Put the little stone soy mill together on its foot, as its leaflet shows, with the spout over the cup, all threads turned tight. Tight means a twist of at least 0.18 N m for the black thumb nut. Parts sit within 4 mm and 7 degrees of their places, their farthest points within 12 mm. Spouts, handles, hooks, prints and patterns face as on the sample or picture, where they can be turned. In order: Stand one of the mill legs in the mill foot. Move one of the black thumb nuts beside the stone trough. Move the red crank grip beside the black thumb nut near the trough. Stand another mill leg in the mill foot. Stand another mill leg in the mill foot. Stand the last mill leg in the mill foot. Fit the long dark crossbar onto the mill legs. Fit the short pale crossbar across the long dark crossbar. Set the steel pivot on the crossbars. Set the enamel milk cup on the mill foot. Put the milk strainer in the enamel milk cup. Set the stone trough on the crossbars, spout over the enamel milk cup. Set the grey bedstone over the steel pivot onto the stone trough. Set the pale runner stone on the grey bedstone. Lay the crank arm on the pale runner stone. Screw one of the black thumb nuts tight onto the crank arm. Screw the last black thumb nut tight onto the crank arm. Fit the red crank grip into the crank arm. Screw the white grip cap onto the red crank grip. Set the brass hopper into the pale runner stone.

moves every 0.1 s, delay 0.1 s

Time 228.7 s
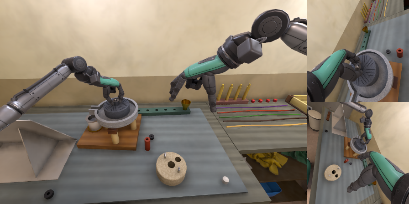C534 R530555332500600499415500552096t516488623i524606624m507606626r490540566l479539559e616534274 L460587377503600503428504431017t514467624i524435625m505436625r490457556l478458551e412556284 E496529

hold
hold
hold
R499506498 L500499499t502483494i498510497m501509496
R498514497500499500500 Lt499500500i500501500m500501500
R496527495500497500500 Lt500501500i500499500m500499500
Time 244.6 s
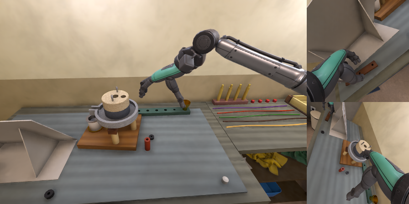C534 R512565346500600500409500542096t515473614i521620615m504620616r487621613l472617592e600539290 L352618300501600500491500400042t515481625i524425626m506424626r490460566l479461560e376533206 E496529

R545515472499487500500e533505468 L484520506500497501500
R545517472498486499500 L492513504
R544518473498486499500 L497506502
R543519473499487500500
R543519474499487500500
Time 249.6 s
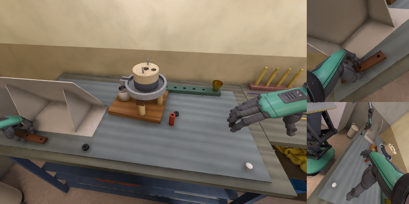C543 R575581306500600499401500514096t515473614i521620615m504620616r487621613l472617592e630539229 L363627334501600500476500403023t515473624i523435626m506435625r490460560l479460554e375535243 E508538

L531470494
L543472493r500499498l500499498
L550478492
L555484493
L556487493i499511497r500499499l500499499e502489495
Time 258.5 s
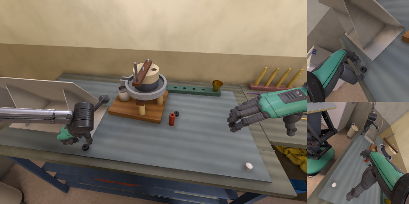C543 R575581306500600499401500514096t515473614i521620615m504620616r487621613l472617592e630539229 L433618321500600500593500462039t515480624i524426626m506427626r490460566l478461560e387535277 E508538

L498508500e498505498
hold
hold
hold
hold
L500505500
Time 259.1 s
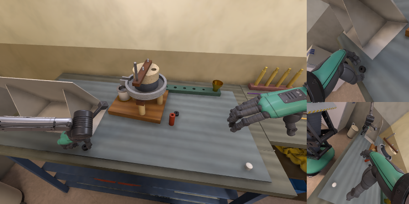C543 R575581306500600499401500514096t515473614i521620615m504620616r487621613l472617592e630539229 L431623321500600500592500462039t515480624i524426626m506427626r490460566l478461560e387537276 E508538

L500511501t500497500i500505500m500504500
L500513500t500495500i500507500m500506500
L500510500i500507500
L500505500t500496500i500507499m500506499
Lt500496500i500507499m500506499
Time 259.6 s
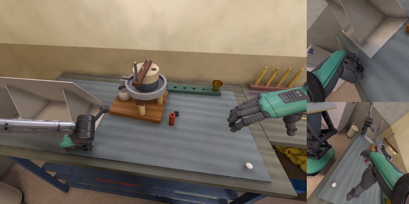C543 R575581306500600499401500514096t515473614i521620615m504620616r487621613l472617592e630539229 L431628321500600500592500462028t515476624i524433626m506433626r490460566l478461560e388539278 E508538

Lt500496500i500507500m500506500
Lt500496500m500505500
Lt500499500i499501500m501500500
Lt500494499i499501499m500501499r500500499
Lt500490497i499503498m500503498r500500497l501499498
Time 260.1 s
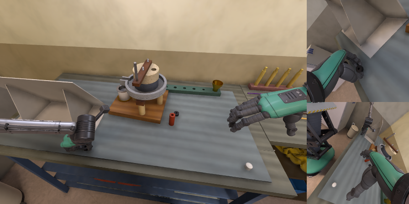C543 R575581306500600499401500514096t515473614i521620615m504620616r487621613l472617592e630539229 L431628321500600500592500462021t515474625i524439626m507437626r490460566l478461560e388539278 E508538

Lt501487497i499505498m499505498
Lt501489497r500500497l501499497
Lt501489497i499507498m500507497r500500497
L500499500l501500498
L501493500499501500500r500500497l500500498
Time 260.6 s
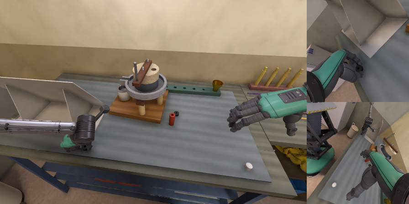C543 R575581306500600499401500514096t515473614i521620615m504620616r487621613l472617592e630539229 L431628321500600500592500462019t515472624i524439625m506437625r490460562l479460556e388539278 E508538

L503485500
L508474501t501488497i499505499m499506498r500499497l500500498
L513464503500501500500
L519458507r500499497l500499498
L524456510500501500500
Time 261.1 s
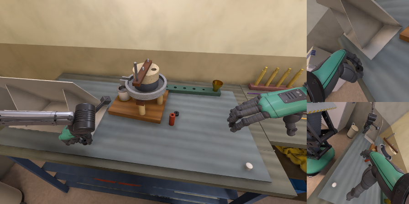C543 R575580306500600499401500514096t515473614i521620615m504620616r487621613l472617592e630539229 L435616322500600499592500460019t515472624i524439626m506438625r490459559l479460554e387537277 E508538

L526456514500502500500
L526456518r500499499l500499498
L525457521500501500500e520483520
L524458523500502500500e521481519
Re500497500 L522459526r500499499e521476518
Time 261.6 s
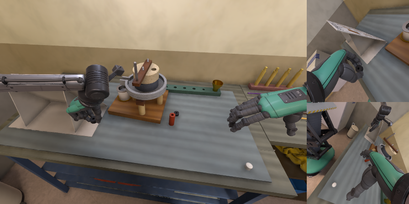C543 R575580306500600499401500514096t515473614i521620615m504620616r487621613l472617592e630539229 L448592330500600499591500458019t515472624i524439626m506438625r490458556l478458551e394529285 E508538

L521459528500502500500e525467514
L519460530e527464512
L518462532500502500500e527466509
L517463534e528473509
L516465535501501500500
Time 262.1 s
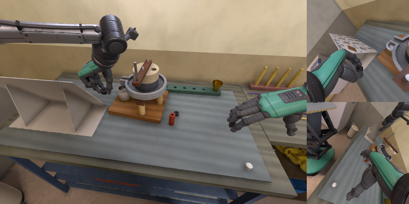C543 R575580306500600499401500514096t515473614i521620615m504620616r487621613l472617592e630538229 L458574345500600499589500455019t515472624i524439626m506438625r490457556l478458551e407514293 E508538

L513472532501501500500
L510479527
L506486520501501500500
L504491512501501500500
L502496506
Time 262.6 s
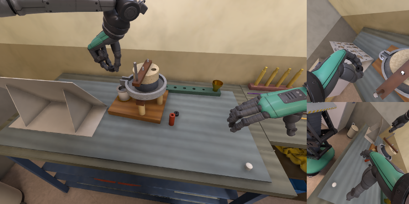C543 R575581306500600499401500514096t515473614i521620615m504620616r487621613l472617592e630538229 L464560360500600499589500454019t515472624i524439626m506438625r490457556l478458551e419508297 E508538

hold
hold
hold
B503499500
B510495500
B519490500
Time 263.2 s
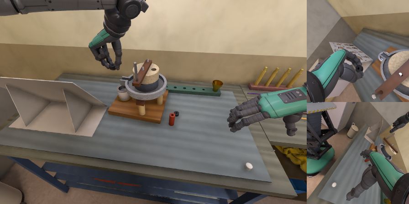C543 R575580306500600499401500514096t515473614i521620615m504620616r487621613l472617592e630538230 L465560362500600500588500453019t515472624i524439626m506438625r490457556l478458551e420508298 E508538

B527485500
B531483500
B530484500
B525487500
B517491499
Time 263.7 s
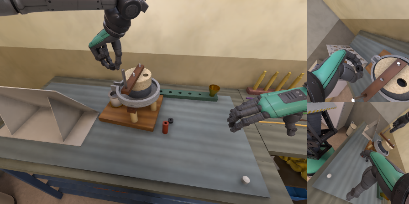C543 R575581306499600499401500514096t515473614i521620615m504620616r487621613l472617592e629538228 L465560361499600499588500453019t515472624i524439626m506438625r490457556l478458551e419508297 E508538

hold
hold
L498498496
hold
hold
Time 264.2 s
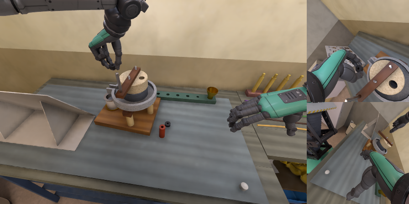C543 R575580306500600499401500514096t515473614i521620615m504620616r487621613l472617592e630538230 L465559362500600500588500453019t515472624i524439626m506438625r490457556l478458551e420508298 E508538

hold
hold
hold
hold
hold
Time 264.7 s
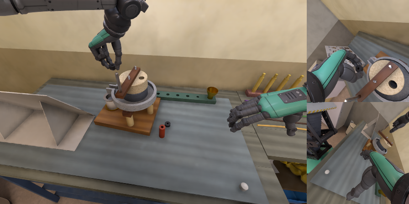C543 R575581306500600499401500514096t515473614i521620615m504620616r487621613l472617592e629538229 L465560361500600500588500453019t515472624i524439626m506438625r490457556l478458551e420508297 E508538

L501500500
L507502499
L514505498
L523507497
L528509496
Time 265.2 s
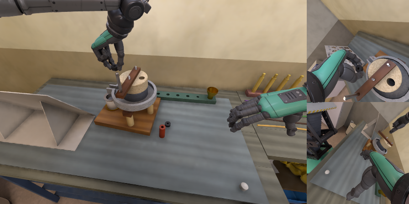C543 R575581306500600499401500514096t515473614i521620615m504620616r487621613l472617592e630538229 L468561361500600500588500453019t515472624i524439626m506438625r490457556l478458551e422508298 E508538

L524508497
L516505498
L507502499
hold
hold
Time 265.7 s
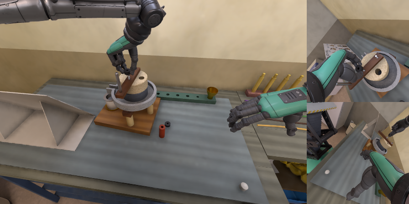C543 R575581306500600499401500514096t515473614i521620615m504620616r487621613l472617592e629538229 L478564360499600500589500454019t515472624i524439626m506438625r490457556l478458551e429510301 E508538

hold
hold
hold
hold
L501502500t501489498i499506498
L501505501
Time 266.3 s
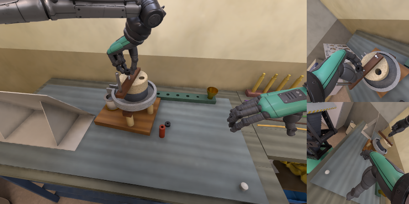C543 R575581306500600499401500514096t515473614i521620615m504620616r487621613l472617592e630538229 L478564360500600500588500453019t515472624i524439626m506438625r490457556l478458551e429510302 E508538

L501506501
L500505501
L500505500
L500505500
L500505499
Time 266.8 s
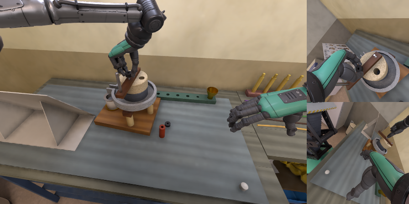C543 R575581306500600499401500514096t515473614i521620615m504620616r487621613l472617592e630538229 L478567360499600500588500453019t515472625i524440625m506438625r490457556l478458551e429511302 E508538

L500504499e502500501
L500503500e502498500
L500502500499500500500
hold
hold
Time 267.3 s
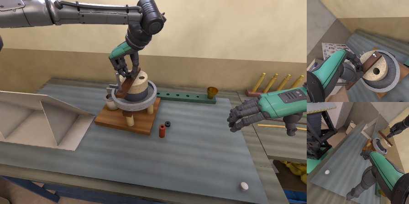C543 R575580306500600499401500514096t515473614i521620615m504620616r487621613l472617592e630538230 L478568360499600499589500453019t515472625i524440625m506438625r490457556l478458551e430511302 E508538

hold
L500501500500512500500
L500501500500526500500
L501501500500539500500
L501501499500547500500e461500484
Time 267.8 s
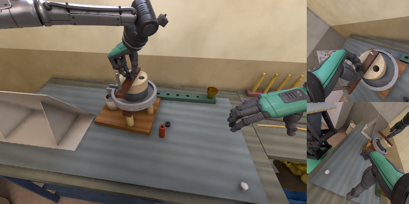C543 R575580306500600499401500514096t515473614i521620615m504620616r487621613l472617592e629538229 L478568360499600499579500439019t515472625i524440625m506438625r490457556l478458551e425511301 E508538

L501500499500551500500
L501500499500552500500
L500501499500552499500e462513480
L500501498500552499500
L500500498500551500500
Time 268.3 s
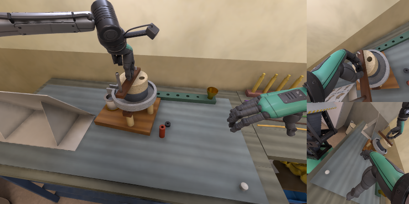C543 R575581306500600499401500514096t515473614i521620615m504620616r487621613l472617592e630538229 L479568360499600499494499400019t516472625i524440625m506438625r490457556l478458551e406514292 E508538

L500501499500550500500
L499501499500550499500
L499501499500549499500t499489497
L499501499500550499500e506514509
L498501499500551500500
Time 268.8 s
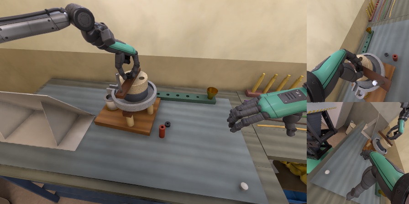C543 R575581306500600499401500514096t515473614i521620615m504620616r487621613l472617592e630538229 L479568360498600499418498443018t516472625i524439625m506438625r490457556l478458551e398523288 E508538

L498501500499552500500
L498501500499551499500t500491497i499506498m500505498e532510525
L499501500499545499500t500496499i500503499m500502499
L499501500500537500500t500501500i500499500m500499500
L499500500500523500500
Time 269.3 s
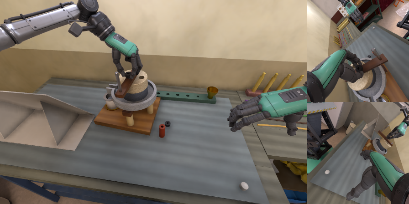C543 R575580306500600499401500514096t515473614i521620615m504620616r487621613l472617592e630538229 L478568359499600500403500525019t516472624i524439625m506437625r490457556l478458551e410527298 E508538

L499500500499508500500t500502500i500498500m500498500
L499499501499491500500t499502500i500498500m500498500e493495495
L499498501500476500500t499505500i500495500m500495500
L499498501501462500500t499503500i499494500r500503503l500501501
L499500499500452500500t500501500i499495500r500502506l501502506
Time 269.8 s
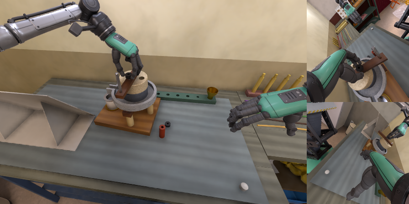C543 R575581306500600499401500514096t515473614i521620615m504620616r487621613l472617592e630538229 L478568360499600499401499516028t515476624i524434626m506433625r490457556l478458551e412527299 E508538

L500499499500448500500t500499500r500501505l500502504e468488475
L501498499501448500500r500500503l501502504
L501498499501450499500i500501500r500500502l500501504
L501500499501452499500i500501500r500500502l501500504
L501500500500451499500r500500502e501483496
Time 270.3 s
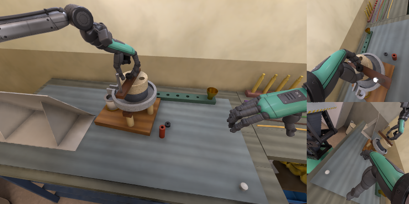C543 R575581306500600499401500514096t515473614i521620615m504620616r487621613l472617592e630538230 L478568360499600499427499432030t515476624i523431626m506431625r490460562l478461557e398522288 E508538

L501499501500449500500r500500502
L500499501500447500500r500500502l500500501
L501499501500446501500r500500502e529483517
L500500500500445501500
L500500500500444501500e544484521
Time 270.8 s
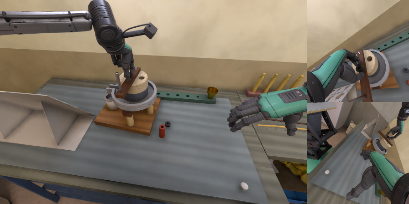C543 R575580306500600499401500514096t515473614i521620615m504620616r487621613l472617592e630538229 L478568360500600499502499400030t515476624i523431626m506431625r490460565l479461560e405513291 E508538

L500500500500444501500
L500499500500444501500
L500500499499444501500t500496500i500505500m500504500e550500518
L500501499499444500500t500495500i500506500m500505500e553495513
L501500499499447500500t500498500i500506500e552493508
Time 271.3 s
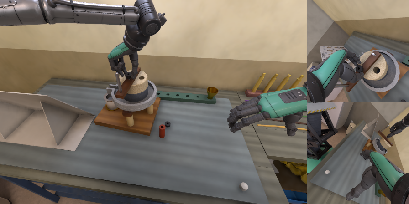C543 R575581306500600499401500514096t515473614i521620615m504620616r487621613l472617592e630538229 L478568360500600500590500457027t515475625i523433626m506433625r490460566l479461560e428510301 E508538

L501500499499455501500t500500499i500506500m500505500e543499505
L501499499500466500500t500501500i500506500m500505500e531500503
L500500499500482500500t500498499i500502499m500501499
Lt500493499i499503498m500502498l500500499
Lt501488498i499505498m500503498r500500497l501500497
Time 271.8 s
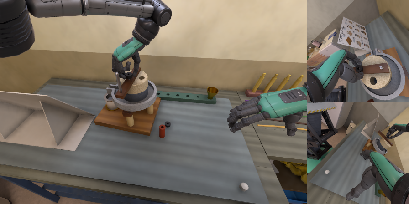C543 R575581306500600499401500514096t515473614i521620615m504620616r487621613l472617592e630538229 L478568360499600500599501516022t515474624i524439626m506437625r490460566l479461560e446508303 E508538

Lt501490498
hold
L500499499t500491498i498507498m500504499r500500497l501500497
Lt501490497m500505498
Lr500500497
L500499499500504500500r499500497l500500498
